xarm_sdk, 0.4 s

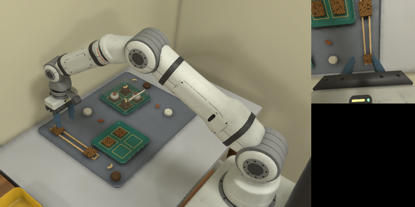R 723 120 870, -1 0 -100, -3 100 0, 51. Base. Camera -71 684 1774, 44 -62 -65, -78 -63 7
arm.set_servo_cartesian([723.4, 119.7, 870.2, -179.8, -0.8, -178.1])
arm.set_gripper_position(395)
base.move(0.0, 0.0, 0.0)

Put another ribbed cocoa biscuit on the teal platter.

arm.set_servo_cartesian([748.0, 140.4, 858.7, -179.9, -0.4, -178.2])
